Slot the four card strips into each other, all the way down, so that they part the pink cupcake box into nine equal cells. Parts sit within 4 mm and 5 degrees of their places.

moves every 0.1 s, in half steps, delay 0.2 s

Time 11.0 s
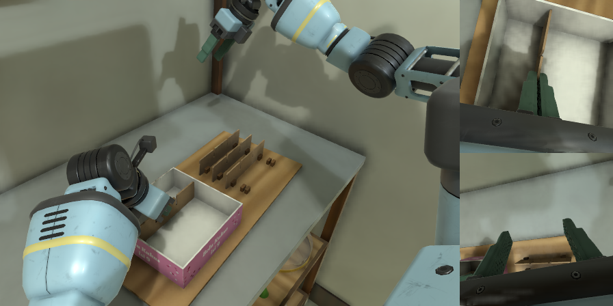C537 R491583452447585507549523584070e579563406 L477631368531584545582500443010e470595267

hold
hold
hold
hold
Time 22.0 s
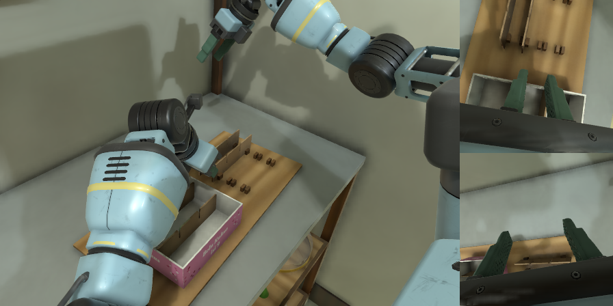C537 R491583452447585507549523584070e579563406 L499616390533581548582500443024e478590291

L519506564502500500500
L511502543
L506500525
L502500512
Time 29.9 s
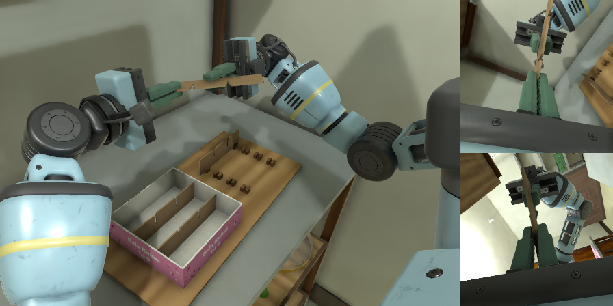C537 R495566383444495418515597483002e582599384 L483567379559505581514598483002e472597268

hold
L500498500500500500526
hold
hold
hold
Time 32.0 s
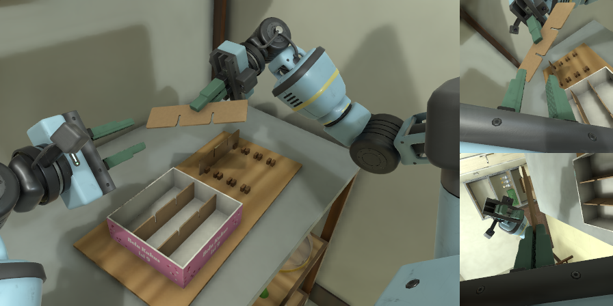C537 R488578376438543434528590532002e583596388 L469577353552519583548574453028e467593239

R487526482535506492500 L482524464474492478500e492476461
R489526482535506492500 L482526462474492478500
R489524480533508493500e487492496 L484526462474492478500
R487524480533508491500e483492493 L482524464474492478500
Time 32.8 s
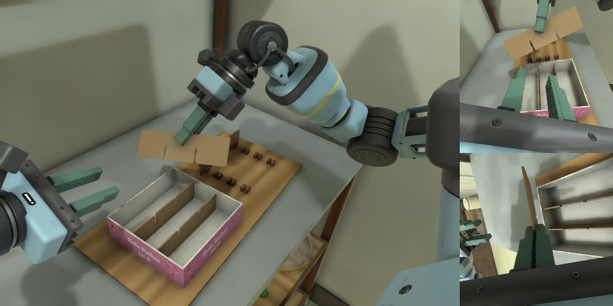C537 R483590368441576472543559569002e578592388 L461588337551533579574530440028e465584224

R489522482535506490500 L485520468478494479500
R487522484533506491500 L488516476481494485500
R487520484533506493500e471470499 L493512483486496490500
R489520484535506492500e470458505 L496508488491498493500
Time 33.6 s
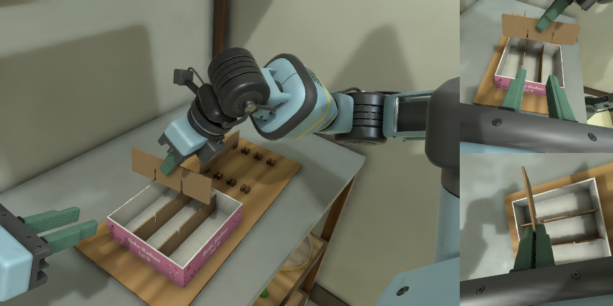C537 R478599360450584520555512583002e566579386 L457594327553541574581500442028e465580219

R497540494512502496500e488482502
R500542498e497488507
R500538500e501490508
R500526500500500500500e501492506
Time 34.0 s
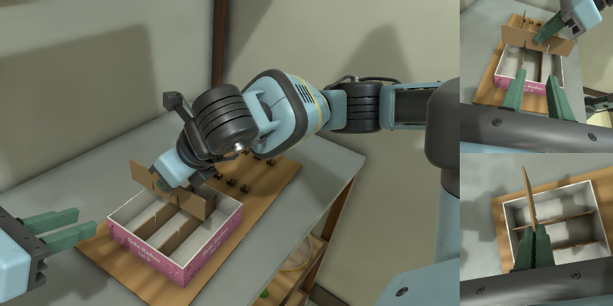C537 R477607358454583532557500582002e563575386 L457594327553540574581500442028e465580219

R500516500e501496504
Re500498502
R500500500
hold
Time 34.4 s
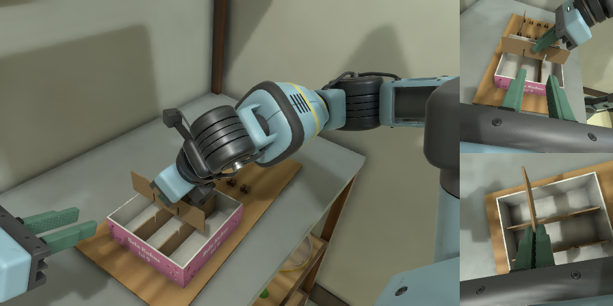C537 R477612358454583533557500582002e563574387 L457594327553540574581500442028e465580219

hold
R500502498
R499506496
R499512494500498502500
R499518494500496502500
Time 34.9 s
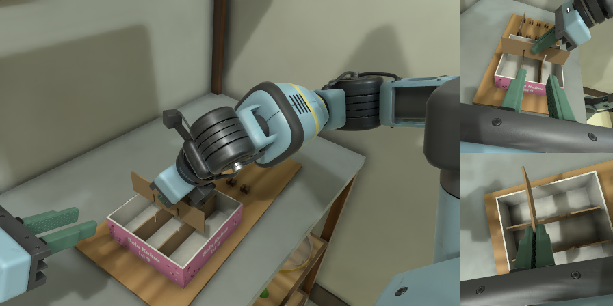C537 R477612358454583533557500582002e563574387 L457594327553540574581500442028e465580219

R499526496
R500530498502498500500
R500532498
R500532500
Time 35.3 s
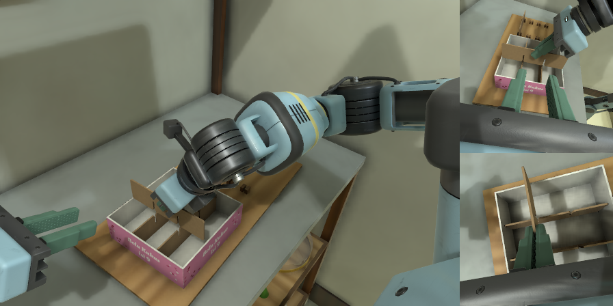C537 R476617357453582532556500583002e564577386 L457594327553540574581500442028e465580219

R500534500
R500532500
R500528500
R502526500
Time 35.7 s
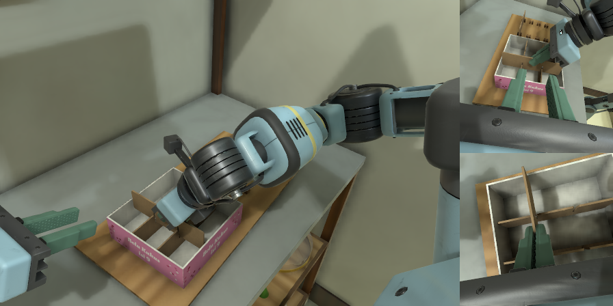C537 R476625357453582532555499583002e565580385 L457594327553540574581500442028e465580219

R502524500e502502500
R500522500e498494502
R498514500e496490503
R500510500e498492502
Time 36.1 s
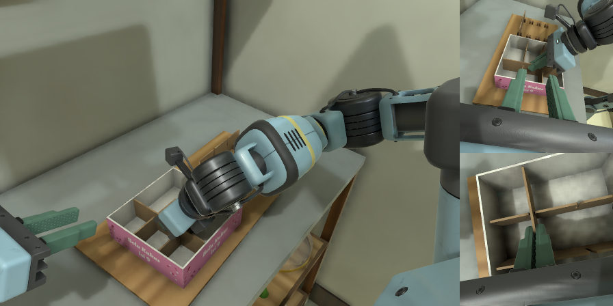C537 R476630357452582532555499583002e565580385 L457594327553540574581500442028e465580219

Re498494502
hold
hold
hold
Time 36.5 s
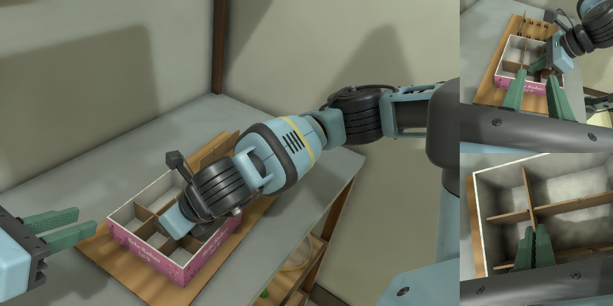C537 R476631357452581532555500583002e565579385 L457594327553540574581500442028e465580219

R500504500498500498522
hold
hold
R500498500500500500500
R500496500
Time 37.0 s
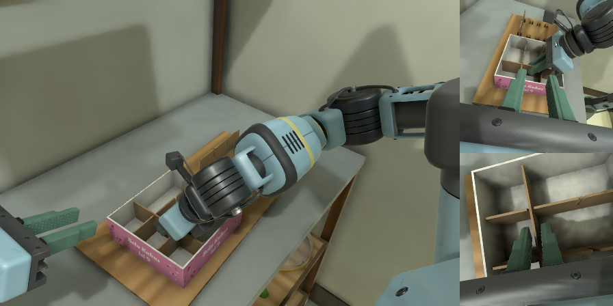C537 R476631357452582532555500583024e565579385 L457594327553540574581500442028e465580219

R500490500
R500478500 L500502502500500500496
R500458502 L506504511498500500500
R501442504 L512508526496500503500
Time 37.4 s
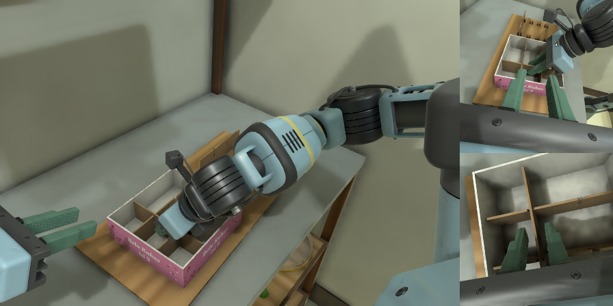C537 R476630357452582532555500583024e565578385 L457594327553540574581500442028e465580219

R503438518498500500500 L522514551493498505500
R506444538496500501540 L532520570489498506500
R510454563496498501540 L538524583489500508500
R512460583494498501540 L539526589489500508500
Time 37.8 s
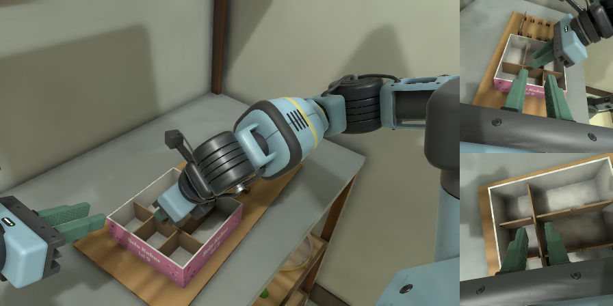C537 R477618360452582531555501583024e566573390 L461597335552545573582500442024e463583227

R513464593492498501526 L539526589487500508500
R515466595492498501500 L539524589487498508500
R515468595492498501500 L539524589489498508500
R516466597492498501500 L539526589489498510500
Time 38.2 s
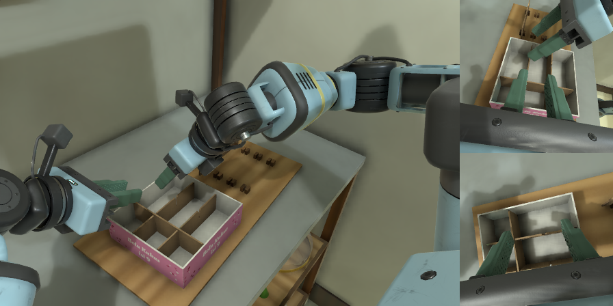C537 R480609378451583527554505584069e576568402 L469602355549554568581500442024e462586246

R516466597494498501500 L539524589487500510500
R515466595494498501500e539472530 L540524587487500508500
R513466595492498501500 L540524587489498508500
R513466595492498501500 L538524587489498508500
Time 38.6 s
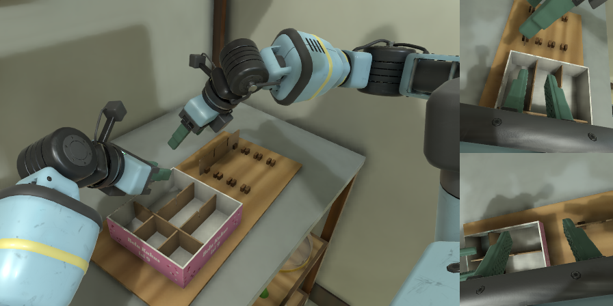C537 R483602399450584521553510584069e585563409 L478607374545563563582500442024e464586267

R515468595492498501500 L538526587487500508500
R516466597494500503500 L538524587487500508500e534476598
R516466597494500503500 L538524585489498508500e540472595
R515466595492498501500 L535522579491498508500
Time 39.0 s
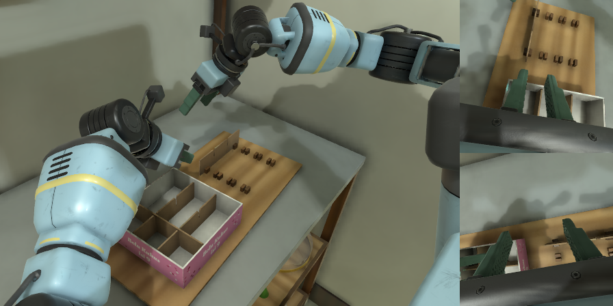C537 R486594420449585516551515585069e591559413 L487613393541571557582499442024e471583288

R515464593492498501500 L531516566491500508500
R514470587494498501500 L522516551493500507500
R512474573496498501500 L516510534497498505500
R509480557496500501500 L507504521498498502500
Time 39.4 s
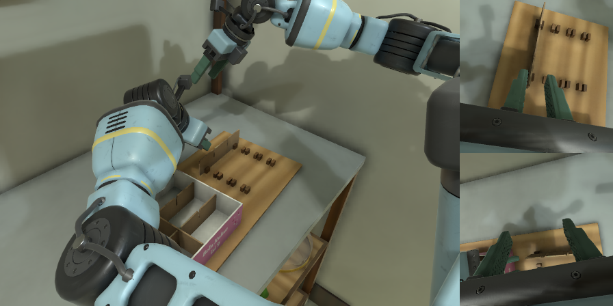C537 R490587440448585510550521584069e591554414 L494617410537577552582500443024e481577305

R504486538498500500500 L504502510
R502492522
R502496510
hold
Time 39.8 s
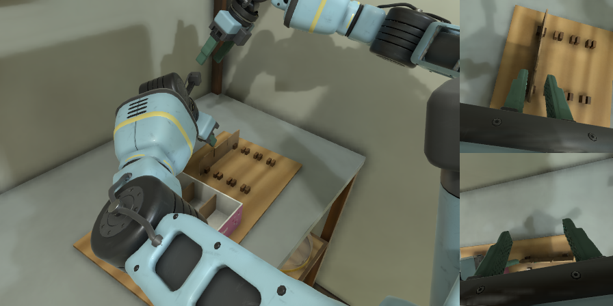C537 R491583452448585507549523584069e588550413 L496618414535579551582500443024e484576309

hold
hold
L500508500
L500516500
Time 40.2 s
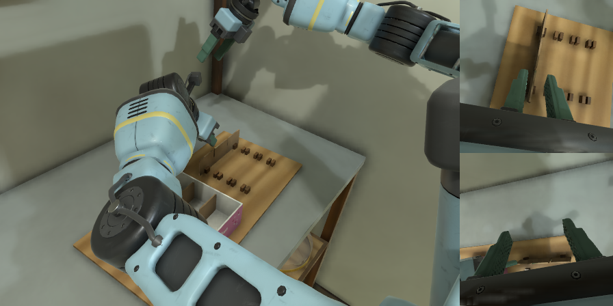C537 R491583452448585508549523584069e588550413 L496618414535578551582500443024e484576309

L500530498
L500540498
L500546498
L500544500
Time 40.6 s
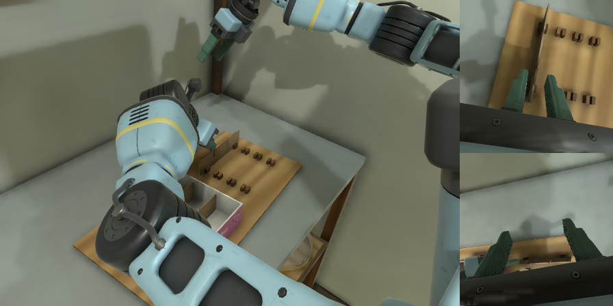C537 R491583452448585508549523584069e588550413 L496624413535578551582500443024e486578308

L500534500
L500520500
R500500500 L500508500
hold
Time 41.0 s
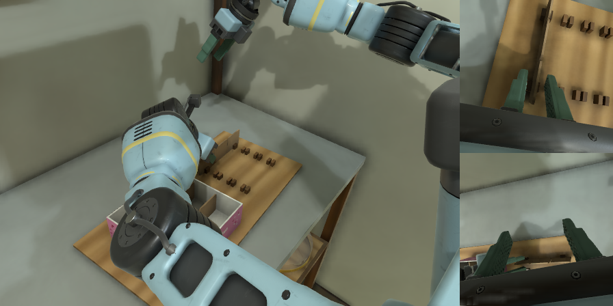C537 R491583452448585508549523584069e588550413 L496631413535578551582500443024e488580309

hold
L500500500498500500476
hold
L500500500
hold
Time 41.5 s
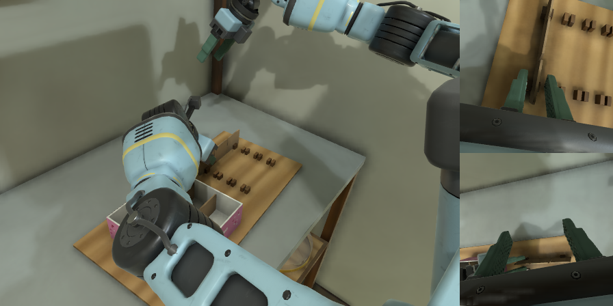C537 R491583452448585508549523584069e588550413 L496632413535579551582500443013e489580310

hold
hold
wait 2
L500488500
L500472500
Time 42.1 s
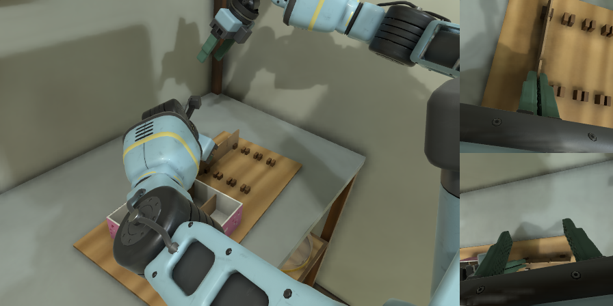C537 R491583452448585508549523584069e588550413 L496632413535579551582500443002e489580310

L500446500502502500500
L498430498504502499500e470476491
L495428495509504503500
L494434491513508506500
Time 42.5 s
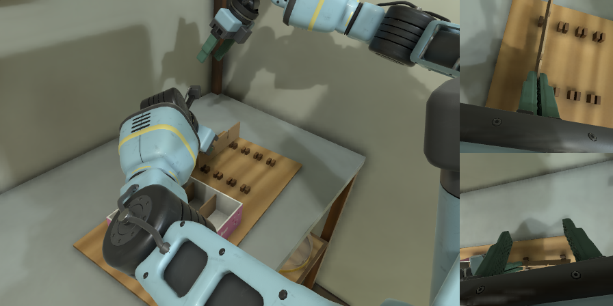C537 R491583452448585508549523584069e588550413 L495621413535578552582501443002e484577308

L493448485520510509500
L491454479526514510500
L488460476528516512500
R500498498498500500500 L488460476531516513500
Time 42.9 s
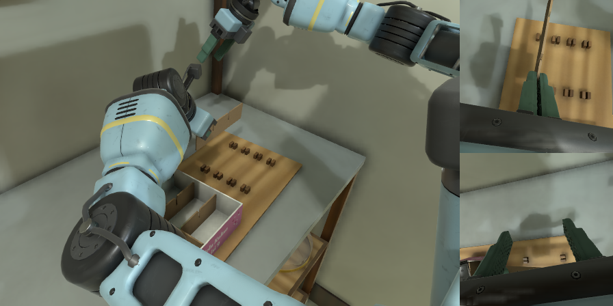C537 R491583452448585508549523584069e588550413 L494609410535572560577514438002e477578300

R501496492494498501500 L490464475531516513500
R501494482490496504500 L488464476531516513500
R500488465481494505500 L490462473531516513500
R502482451473490506500 L490462473533516513500
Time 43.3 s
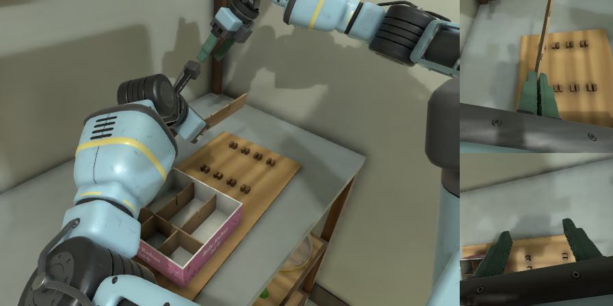C537 R491582450447585503548527584069e588550413 L491601404536561571567537435002e471582289

R503478441467488507500 L490462473531516513500e483510456
R502478439464488506500 L490462473530516511500e485508460
R502476439464488506500 L490462475531516513500
R502474437465488508500 L490462473531516513500
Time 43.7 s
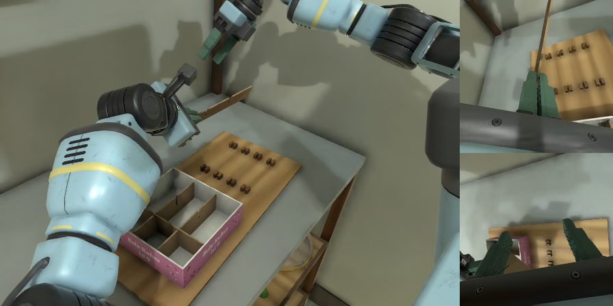C537 R492578438444580480540548578069e589552413 L489592398539547579554558439002e467584279

R502476439465488508500 L492462473531516513500
R504474439465488508500 L492462473531516513500
R504472439465488508500 L492460473531518513500
R504474441467488507500 L491460471531518513500
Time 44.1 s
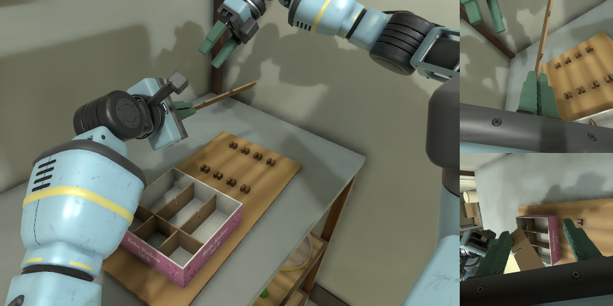C537 R493572425442568455530569566069e590555413 L487584392545532583540576449002e466587272

R503474441467488507500 L491462471533516513500
R503474441464488506500 L491464471533516513500
R503472441464488506500 L493462471531516513500
R505474444467488507500 L493464471528516512500
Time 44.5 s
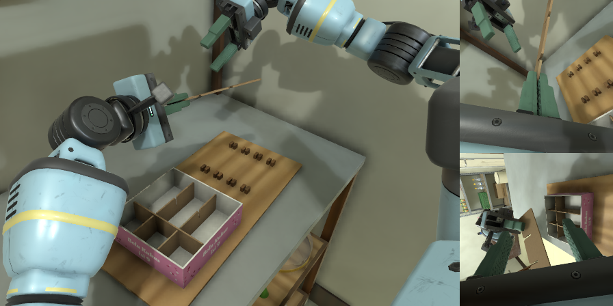C537 R494566412444551434521585548069e589560412 L485575386553517583527590465002e468591268

R505478455473490506500 L494470475524514510500
R504482465478494504500 L495476483520510509500
R502486475484496503500 L498484488513506506500
R502492486490496502500 L499492492509504503500
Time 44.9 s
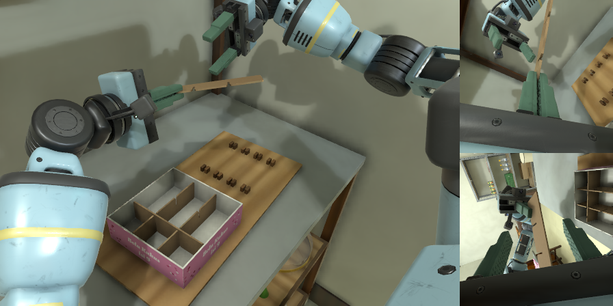C537 R495561401448533422514594530069e589566410 L484568380560507580516597480002e469593267

hold
R500500498
L500500500
hold
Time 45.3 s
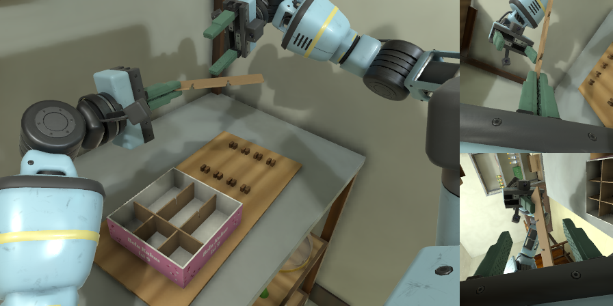C537 R495560399449529419513596526069e589567410 L483567379562504579515597483002e469594267

R500500500498500500460
R500502498496500501460
R499506494492502501462
R500510488482504499500
R502516486475504498500
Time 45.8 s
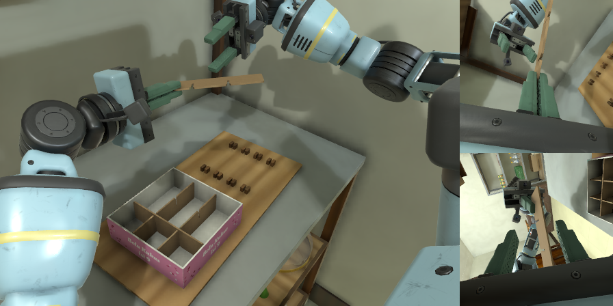C537 R495561399448526419513596523037e589568410 L483567379562504579515597483002e469594267

R499518484471504499500
R499518482467504499500
R499520480467506499500
R500518478471504499500
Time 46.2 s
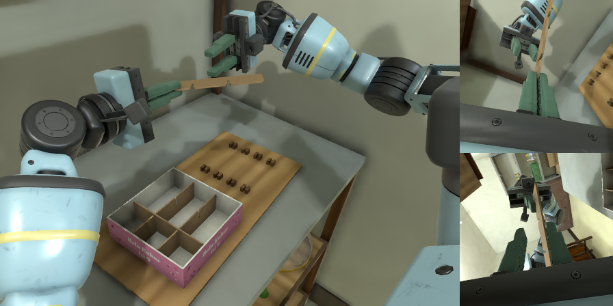C537 R495564395446509416515599502028e592577407 L483567379561504579515597483002e469594267

R500510474478502500500
R499504470486502500500
R501498467492502499500
R500496465
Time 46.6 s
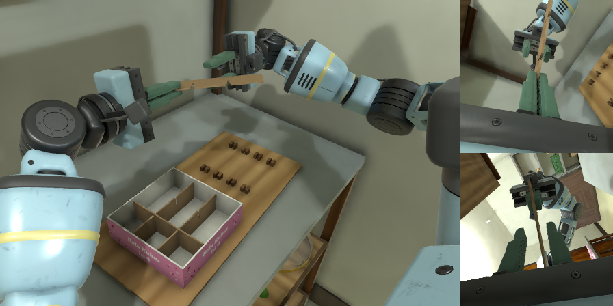C537 R494567389444495417515598484028e594586403 L483567379562504579515597483002e469594267

R499496472
R499498482
R501500492
hold
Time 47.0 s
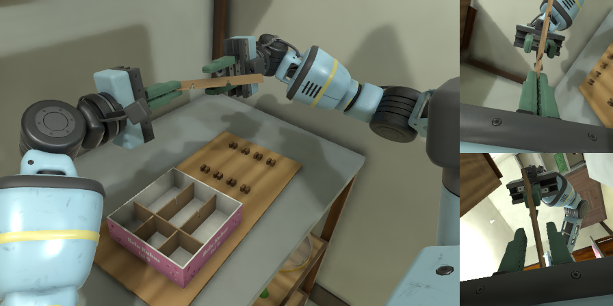C537 R494566383443494418515597483028e596588402 L483567379561504579515597483002e469594267

hold
R500500500500500500472
hold
hold
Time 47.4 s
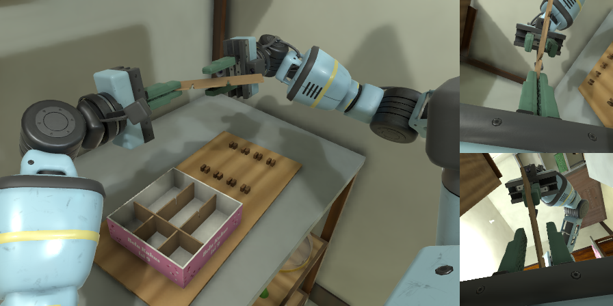C537 R495566383443494418515597483026e596588402 L483567379561504579515597483002e469594267

hold
hold
hold
L500498500500500500526
hold
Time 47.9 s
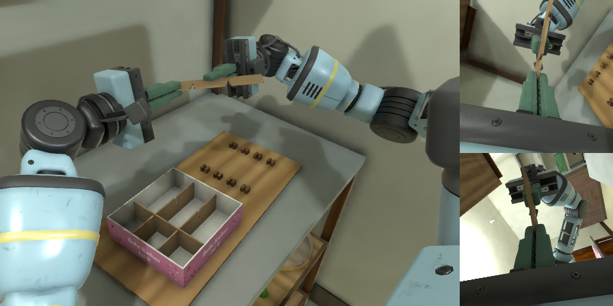C537 R495566383443494418515597483002e596588402 L483567379562505579515597483002e469594267

hold
hold
hold
hold
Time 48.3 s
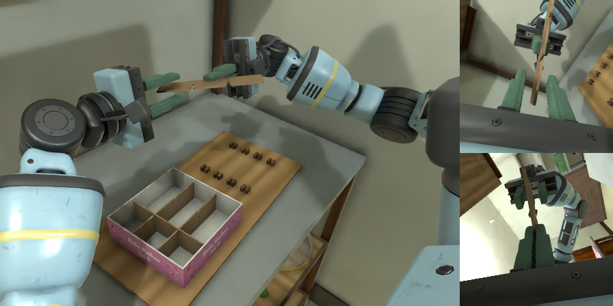C537 R495566383443494418515597483002e596588402 L483567379562505579514597483028e469593267

R500500502 L497500496
R499500504 L492500487
R499500508 L485498472
R500502510502500500500 L476496455
R499508508506500499500 L471498448495500497500
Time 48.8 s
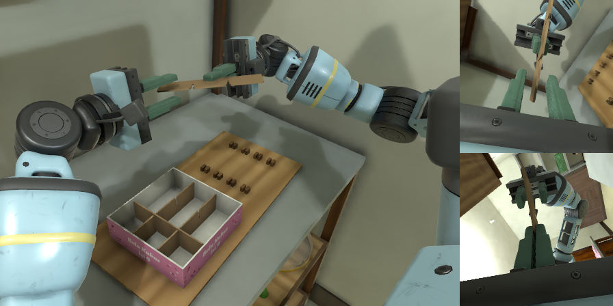C537 R495566384443494418515597483002e596588403 L482567376561505579515597483028e469594264

R496514503514502498500 L474506450490496491500
R493522495521504494500 L476514455484494486500e487492445
R492528489529506493500 L479520459477494482500
R493532485533506493500 L480522463474492478500
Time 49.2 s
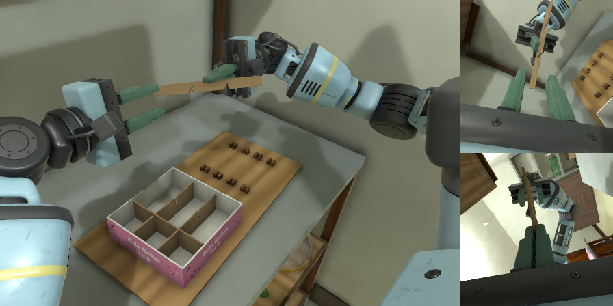C537 R494569385442504418517598492002e596586404 L476568366560507580521595476028e466593254

R493530485535506492500 L482524464474490478500
R492532485535506492500 L482526464474490478500
R492532487535506492500 L482524464474492478500
R492530487535506492500 L482524464474492478500
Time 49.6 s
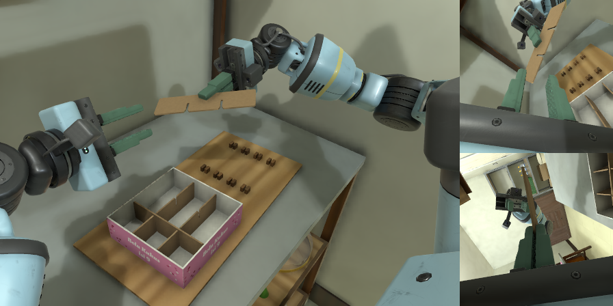C537 R492576381439527425523596517002e598582407 L472573357556513582538584460028e465590243

R494530487535506492500 L482524464474492478500
R494530487533506491500 L482526464474490478500
R492532487533506491500 L484526464474490478500
R492532489535506492500 L484524464474492478500
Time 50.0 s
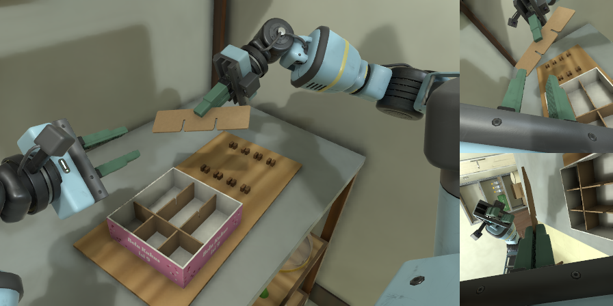C537 R490583379438549438530587540002e599578410 L468579350553521582554567449028e464587234

R494530489535506492500 L482526464474492478500
R494528489535506492500 L482526464474490478500
R494528489533506493500 L484526462474492478500
R492528489533506491500 L484524462472492478500
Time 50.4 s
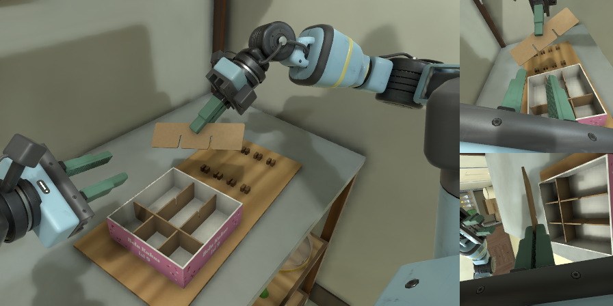C537 R489590376439567457536572559002e596573411 L464585342551528581568545442028e464583226

R492528489535506490500 L482526462472492478500
R494528491535506492500 L482524464474492478500
R494528491533506493500 L484524464476492480500
R494526491535506492500 L487520468479492481500
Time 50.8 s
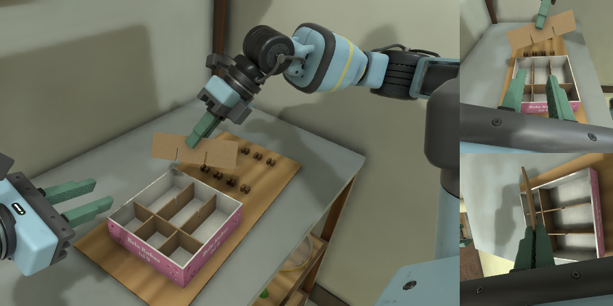C537 R487596374442579479543552574002e591568410 L460590334552536578577520439028e463578221

R494524491535506492500 L490518473481494485500
R494526491535508490500 L491514481486496488500
R494526491535508490500 L494508489491496493500
R495524493533506493500 L497504494495498497500
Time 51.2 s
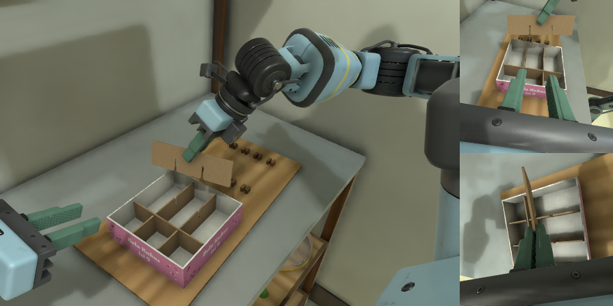C537 R486601372446584503550529582002e583566407 L458594328553540575581502442028e463575217

R497522492531504493500
R497524492527504494500
R497524494521504494500
R497524496514502498500
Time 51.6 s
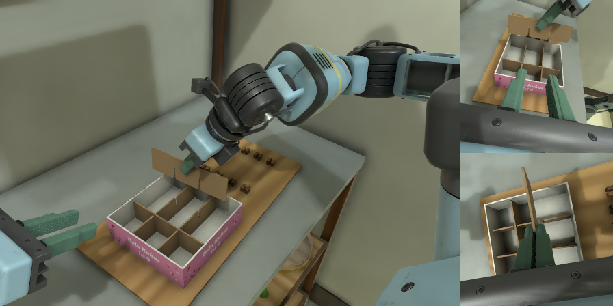C537 R485606370451584525554506584002e574564402 L457595327553541575582500442028e463575217

R500522498506502499500
R502520500
R500514500500500500500
R500508500
